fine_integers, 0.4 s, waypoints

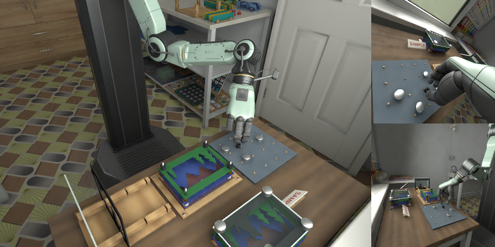R 650 115 779, 0 0 -100, 67 -74 0, 20, tips 20 37 148, 30 75 150, 8 76 150, -13 49 80. Base. Camera 1057 -388 1304, -65 45 -61, 57 83 1
65040,11545,77921,29314,11234,-7,1981,1975,3656,14811,3040,7524,14971,788,7571,14954,-1324,4865,7988,0,0,0

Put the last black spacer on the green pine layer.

65149,11129,74705,29312,11266,-17,1987,1945,3612,14814,3039,7530,14970,787,7590,14957,-1322,4861,7921,-3,0,1
